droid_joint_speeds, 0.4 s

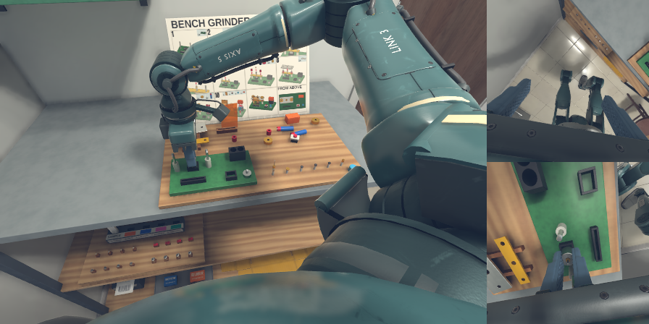R joints 111 41 -122 102 -77 71 -5, 463 -202 63, 0 0 -100, -86 51 0, 15. L joints 147 40 -114 101 133 -98 55, 376 179 340, 0 0 -100, 0 -100 0, 110. Torso joints 333. Base. Head -40 46. Camera 91 -52 442, 53 -45 -72, -65 -76 0

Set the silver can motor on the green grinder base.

[-0.03, -0.01, -0.01, -0.01, -0.02, -0.02, 0.01, 0.91, 0.00, 0.00, 0.00, 0.00, 0.00, 0.00, 0.00, 0.00, 0.000, 0.000, 0.000, 0.000, 0.00, 0.00]
